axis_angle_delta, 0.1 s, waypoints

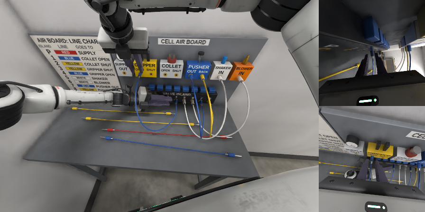R 568 -24 262, 48 -15 -87, -29 -96 0, 24. L 538 -158 78, 5 -95 -32, -10 -32 94, 24. Base. Head -13 47. Camera 147 -18 484, 66 -16 -73, -23 -97 0

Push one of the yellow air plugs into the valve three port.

right position: -0.2 -0.3 0.0; rotation: 0.72 0.16 -0.67 0.8
left position: -0.2 -0.3 0.0; rotation: 0.01 0.01 -1.00 0.5
base: 0.1 0.0 0.2
head: 0.0 -0.4
